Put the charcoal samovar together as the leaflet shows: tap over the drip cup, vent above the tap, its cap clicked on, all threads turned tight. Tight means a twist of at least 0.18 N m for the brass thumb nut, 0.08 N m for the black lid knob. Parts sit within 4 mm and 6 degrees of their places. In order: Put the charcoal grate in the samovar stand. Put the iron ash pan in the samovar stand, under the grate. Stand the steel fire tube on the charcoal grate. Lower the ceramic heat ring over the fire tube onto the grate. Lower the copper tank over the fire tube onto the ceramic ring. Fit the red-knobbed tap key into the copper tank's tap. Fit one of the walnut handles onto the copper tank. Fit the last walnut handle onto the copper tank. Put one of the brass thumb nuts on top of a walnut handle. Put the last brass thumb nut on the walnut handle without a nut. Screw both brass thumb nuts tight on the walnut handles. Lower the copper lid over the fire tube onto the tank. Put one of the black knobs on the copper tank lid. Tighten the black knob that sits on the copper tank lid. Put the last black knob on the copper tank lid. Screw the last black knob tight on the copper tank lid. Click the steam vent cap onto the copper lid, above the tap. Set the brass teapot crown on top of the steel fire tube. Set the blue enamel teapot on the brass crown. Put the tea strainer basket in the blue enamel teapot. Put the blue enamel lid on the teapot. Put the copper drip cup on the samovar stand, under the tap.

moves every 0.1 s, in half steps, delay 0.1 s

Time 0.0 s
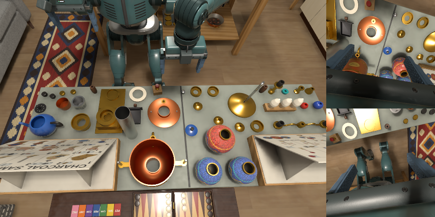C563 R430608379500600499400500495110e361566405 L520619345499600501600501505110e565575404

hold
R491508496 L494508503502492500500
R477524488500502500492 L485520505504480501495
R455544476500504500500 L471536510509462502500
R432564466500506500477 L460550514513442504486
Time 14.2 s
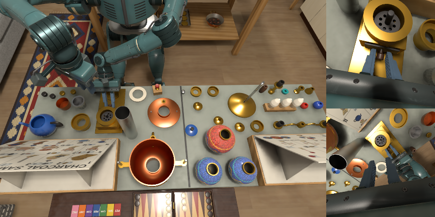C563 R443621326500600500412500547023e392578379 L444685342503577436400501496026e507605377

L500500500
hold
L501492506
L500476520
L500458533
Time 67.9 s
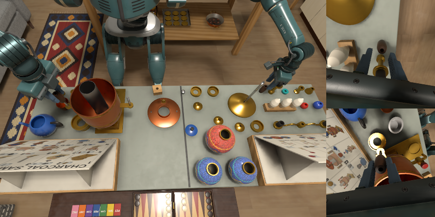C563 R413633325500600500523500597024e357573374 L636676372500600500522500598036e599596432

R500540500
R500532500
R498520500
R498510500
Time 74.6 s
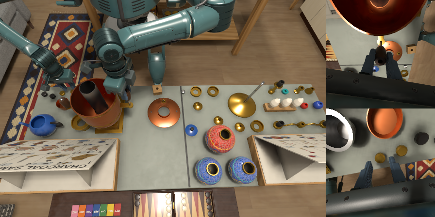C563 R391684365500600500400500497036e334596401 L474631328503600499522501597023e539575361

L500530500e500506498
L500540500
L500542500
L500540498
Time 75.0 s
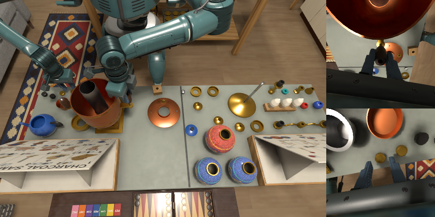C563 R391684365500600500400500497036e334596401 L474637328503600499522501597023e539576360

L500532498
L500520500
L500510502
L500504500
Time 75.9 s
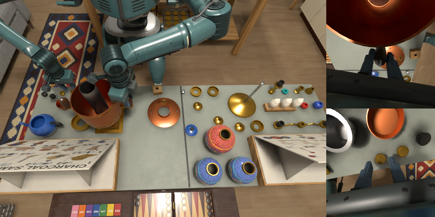C563 R391686365500600500400500497036e335596401 L474644328503600499522501597030e539580360

R500524500 L500496500
R500516500 L500476500
R500510500500500500464 L502456502
L514446508500498500500
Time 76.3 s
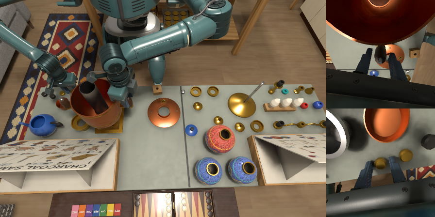C563 R391691365500600500400500497035e336598398 L474640328503600499522501597036e539579360

L532446516500496500513
L562472537500490502500
L588504559500486502525
L593534570502484502500
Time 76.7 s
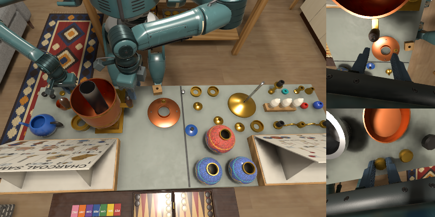C563 R391691365500600500400500497024e336598398 L484632334502600498517501599051e548575364

R500496500 L585554573502484502517
R500478500 L577568575502484502500e583526553
R504456499 L573572574502484502500
R518430497500492500500 L564572571500486500500
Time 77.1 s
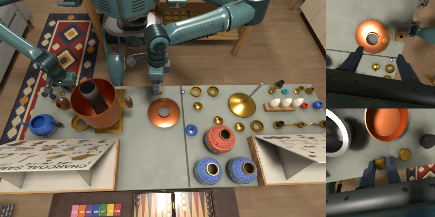C563 R391688365500600500400500497024e335598399 L502645350501600499505501600073e569579375

R535408493500486500500 L555570565500488500500
R551400492500482500500 L541554547502492502500
R563400490502478500500e524466453 L526534528502496500500
R571404487502476502500e533458437 L515520513
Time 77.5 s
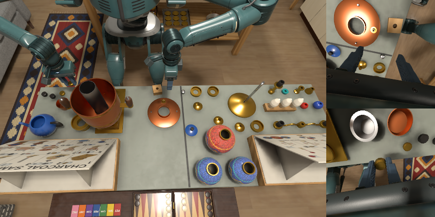C563 R400667363500600499401500486024e336593398 L513658363500600500497500600073e582587386

R575408486500476502500e544452431 L507512507
R581410485500474500500e552450431 L503504504
R583412484500472500500e561448434
R586418482500472500500e569450436
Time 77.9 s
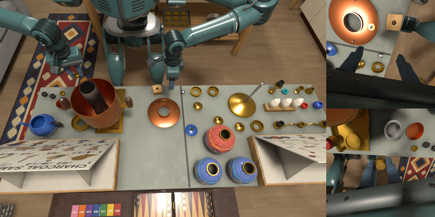C563 R417647360500600500406500467024e345583384 L514660364501600500497500600073e583588388

R589422477502474500500e572450442
R592426470502474500500
R593434464500472498500
R595448454498472498500
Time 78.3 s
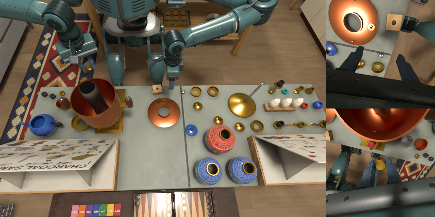C563 R437629354499600501415500448024e362572370 L514660364501600500497500600073e583588388

R597462441498474498500
R594482429500476500500e598494461
R589500420500476498500e598502467
R578516418498478498500
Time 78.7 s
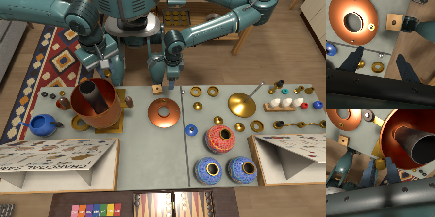C563 R458622340499600501427500432024e384569360 L514660364501600500497500600073e583588388

R566526420498482498500
R547526438498488498500
R529522458498494500500
R514514475498496500500
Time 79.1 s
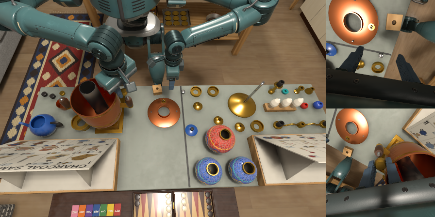C563 R471627326500600501435501424024e402573355 L514660364501600500497500600073e583588388

R506508487
hold
R500502498
hold
hold
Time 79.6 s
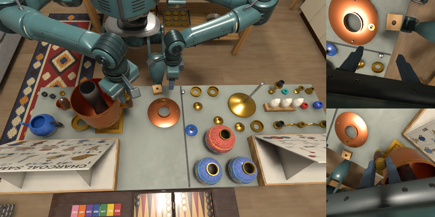C563 R473629323500600500436500423024e405574355 L514660364501600500497500600073e583588388

R498508513
R497516525
R497520519
R499522506
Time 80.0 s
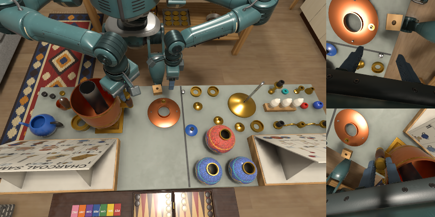C563 R472631326500600500436500423024e404575355 L514660364501600500497500600073e583588388

R500518500
R500510500
R498504500500500502500
R498502500
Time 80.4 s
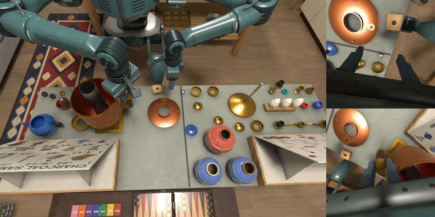C563 R472634326500600500436500423024e403577354 L514660364501600500497500600073e583588388

hold
R498500500
R498500500500500500511
hold
hold
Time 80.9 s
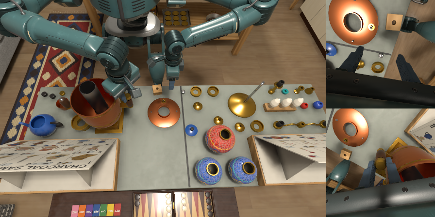C563 R472634326500600501436500423029e403577354 L514660364501600500497500600073e583588388

hold
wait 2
R500498500
R500482500
R498464502500502500500
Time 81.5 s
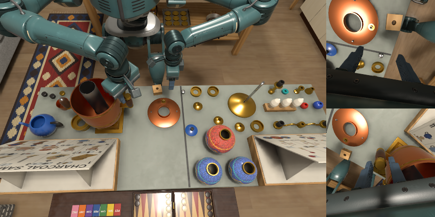C563 R472634326499600501436500423035e403577354 L514660364501600500497500600073e583588388

R488456514500512500500
R473456530500524500500
R449460554500540502500e439460520
R429464575500554502500
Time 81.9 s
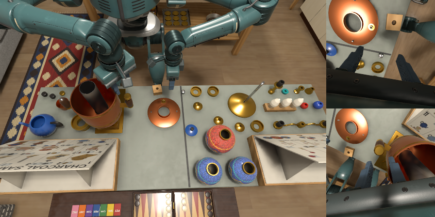C563 R468624331500600500427500432035e400572356 L514660364500600500497500600073e583588388

R414480583502566500500
R407500581502572500500
R406524571502576502500
R408540562502576502500
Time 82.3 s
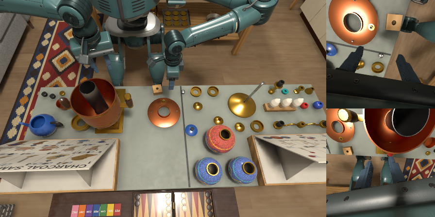C563 R449622349500600500403500476035e379565363 L514660364500600500497500600073e583588388

R410552550502576502500e412512549
R410560541502578502503
R414566530500578502500
R417570524500576500500
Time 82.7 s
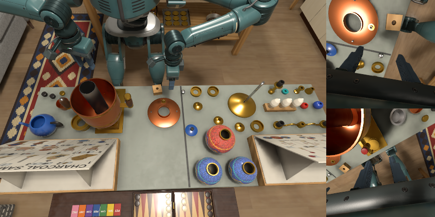C563 R429634359500600500406500535038e359568374 L514660364500600500497500600073e583588388

R418574518500576500500
R417578514500576502500
R416582510500576502500e447546563
R416584506500576500500
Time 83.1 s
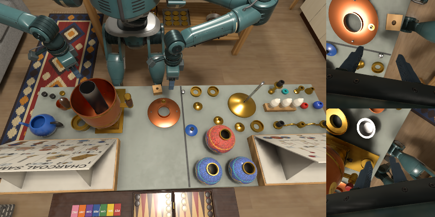C563 R411651363500600500441500581038e344579387 L514660364500600500497500600073e583588388

R413584502500574500500
R412586498500570502500
R416584496500564502500
R420578495500556500500
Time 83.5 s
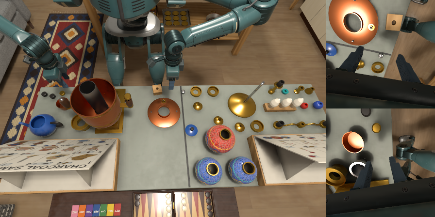C563 R391670364500600501493499600038e334590402 L514660364500600500497500600073e583588388

R436562496498542500500
R455542496498526502500
R473522497500514500500e498510513
R487512498500508500500e498512511 Le502502500
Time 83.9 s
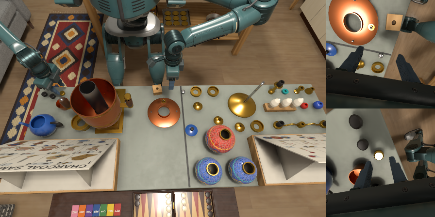C563 R379682363500600500521500598038e331594410 L514660364501600500497500600073e583588388

R496504499
hold
hold
hold
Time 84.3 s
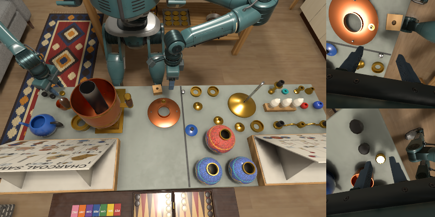C563 R377683363500600500523500597038e331596412 L514660364501600500497500600073e583588388

R502516500 L495492493500488500500
R502530500 L485482487500472502497
R502532500 L476470478500456502500e482480479
R502526500 L470462473500440500500e472474471
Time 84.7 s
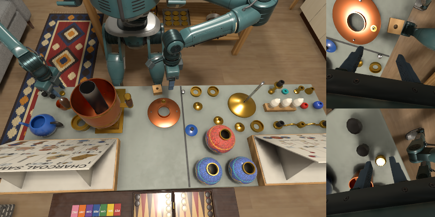C563 R378687363500600500523500597038e332597410 L512657362500600500482500598070e582588386

R500518500 L468460471500432500494e468476469
R498510500500500500462 L468462471498428500488
R498504500 L469464473498426500500
L470466473500426500494
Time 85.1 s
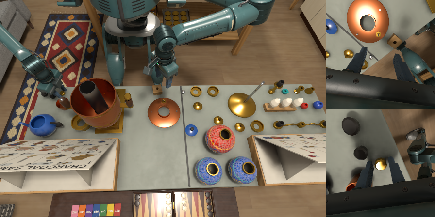C563 R378691363500600500523500597029e332598408 L505648356500600500435500576058e576582380

L472468473500428502500
L473468475498428500495
L473468475498426500500e470472483
R500496500 L473470475500426500494
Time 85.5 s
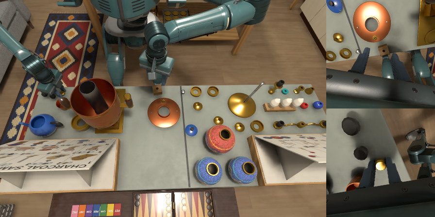C563 R378691363500600500523500597024e332598408 L499641350500600500405500530047e569579375

R500478500500498500500 L473470475500426502500
R502456500500490500500 L471470475498428502494
R505426495500466500500 L471472475498428500500
R510404488500444500500 L469474473500426500500
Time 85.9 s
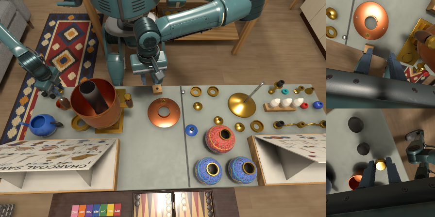C563 R378684363500600500516500599024e331597410 L493634344500600500403500474035e563573372

R515400483500432500500 L469474473500426500500e461472487
R518404478500426500500 L466476472498426500500
R522410476500424500500 L461478469498426500500
R523418473500424500500e509476472 L459484467500428502500
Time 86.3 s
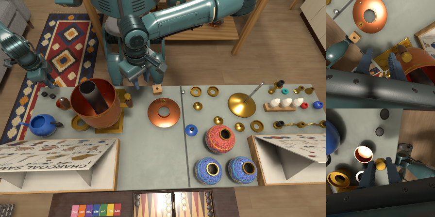C563 R381662359500600500465500594024e331594412 L485629338500600500433500426035e554568369

R527424470500426500500e511472463 L459490465500432502500
R531428468500426500500e516470456 L459496465498438500500
R536434465500424500500 L468502471498454500500
R539440460500426500500 L480504479500470500500
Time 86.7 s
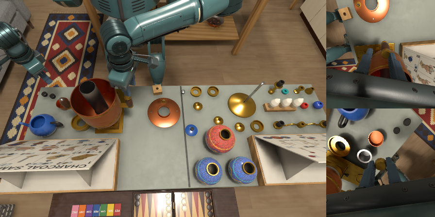C563 R388645352500600500419500559024e333588405 L476627330500600500476500403035e543565365

R544446455500426500500 L490504488500482500500
R547452448500426500500 L495502493498492500500
R550458442500424500500e545468435 L497502496
R553462435500426500500e551466435 L500500498500500500500
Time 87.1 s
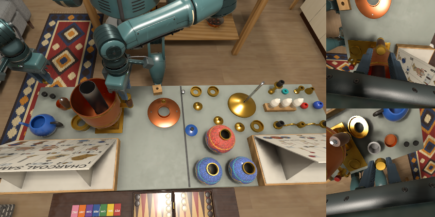C563 R398634341500600500400500506024e340582391 L474628328500600500488500401035e539566364

R556472428498430498500 L500500500
R556482428498434498500
R545494445498452500500
R532502463498470500500
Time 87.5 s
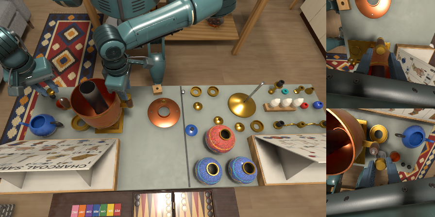C563 R410628326500600501410500456024e353576377 L474628328501600500488500401035e539566364

R518502476498484498500
R510502488500492500500
R503502495500496500500
hold
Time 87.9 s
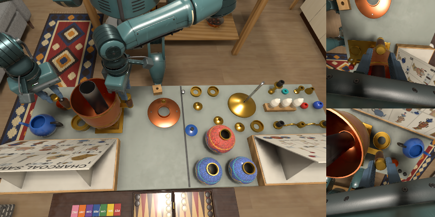C563 R413629322500600500416500446024e358577372 L474628328501600500488500401035e539566364

hold
hold
R500508512
R501516524
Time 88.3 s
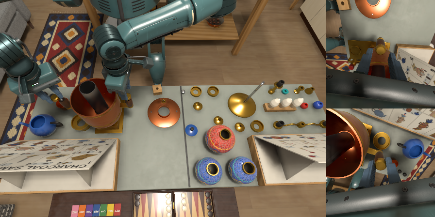C563 R413629322500600500416500446024e358577372 L474628328500600500488500401035e539566364

R499520518502502502500
R499522506
R500518500500500500500
R500510500
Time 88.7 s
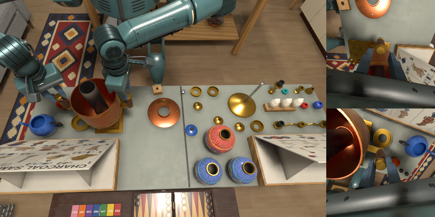C563 R413633325499600501416500446024e357578372 L474628328500600500488500401035e539566364

hold
hold
L500514500500506500500
L500528500500514500500
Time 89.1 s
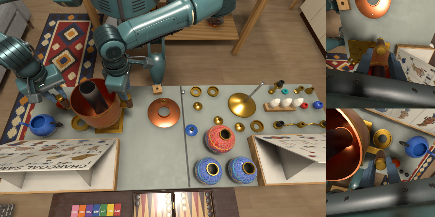C563 R413634325499600500416500446024e356579372 L474628328500600500487500401035e539566364

L500530500500514500500
L500524500500512500500
L498516500500508500500
L498510500500504500500
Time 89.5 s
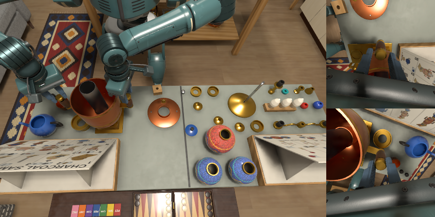C563 R413634325499600500416500446024e356579373 L474634328500600500477500403035e539569363

L500504500
L500502500
L500500500500500500486
hold
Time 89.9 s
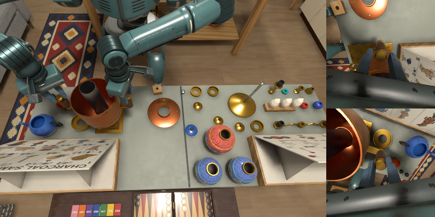C563 R413634325499600500416500446024e356579373 L474635328500600500476500403033e539569362

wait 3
L500500500500500500494
hold
hold
R500500502502550500505 L500500500500548500500
R500500502502598500500e499488504 L500500500500594500500
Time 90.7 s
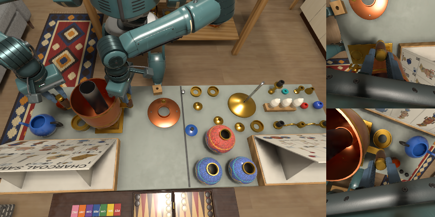C563 R413634325499600500413500451024e356579373 L474635328500600500472500404025e539569362

R500500500500614500500 L500500500502610500500
R500500500500616500500 L500500500502610500500
R500500500502616500500 L500500500500610500500
R500500500502618500500e502488502 L500500500500610498500
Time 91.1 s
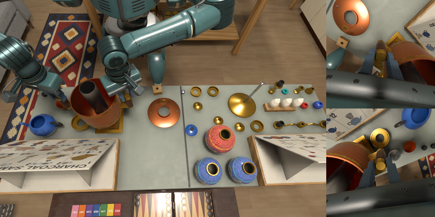C563 R413634325500600501406500535025e356577373 L474635328500600500410500456025e540573362

R502500500500618502500 L500500500500610498500
R502500500500616502500 L500500500502612500500
R502500500500616502500 L500500500502612500500
R502500500500616500500e502486502 L498500500500610498500e500506500
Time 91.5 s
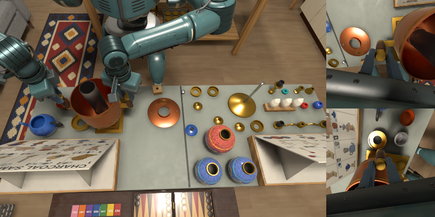C563 R413634325500600500468500595025e357575373 L474635328500600500408500539025e541576361

R502500500500616500500 L498500500500610498500
R502500500500618500500 L498500500500610500500
R502500500500618500500 L498500500502610500500
R502500500500616500500e506484501 L498500500502612500500
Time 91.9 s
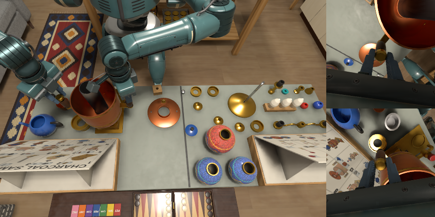C563 R413634325500600500554500584025e357573374 L474635328500600500467500594025e541579360

R500500498502616500500 L498500502500612500500
R500500500502616502500 L500502502500610500500
R500500500500616502500 L500502500502610500500
R500500500500618502500e505484503 L500500500502610498500
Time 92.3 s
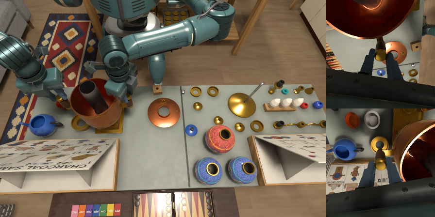C563 R413634325500600500599500512025e358570374 L474635328500600500549500587025e541581360

R498500500500618502500 L500500500500610498500
R498500500500616502500 L500500500502610500500e500502500
R498500500500616502500 L500500500502612498500
R498500500502618502500e507482503 L500500500500612498500
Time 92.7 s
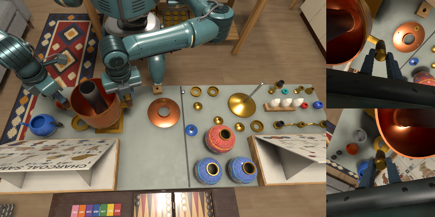C563 R414634325500600500571500430025e359567375 L474635328500600500598500522025e541583360

R498500500502618502500 L500500502500610498500
R496500501500612502500 L502502502502606498500
R496500501500586502500 L502500500502582498500
R496502501500558502510 L502500500500554498510
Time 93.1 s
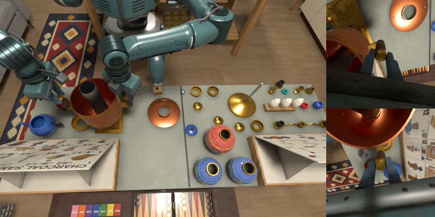C563 R414634325500600500495500400025e360564375 L474635328500600500583500444025e541584360

R496500501500530500507 L502500502500528498507
R498500500
hold
R500500500500492502500 L500500498500490500500
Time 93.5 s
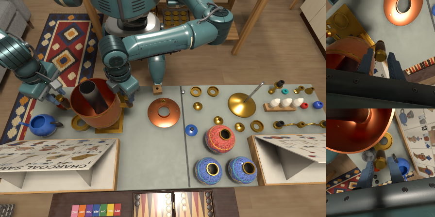C563 R413635325500600500476500403032e360563376 L474635328500600500572500430032e541585360

R500500500500450502500e502500498 L500500498500450500500
R500500500500406500500 L500500500500406500500
R500500500500386498500 L500500500498386502500
R500500500500382498500 L500500500498382502500
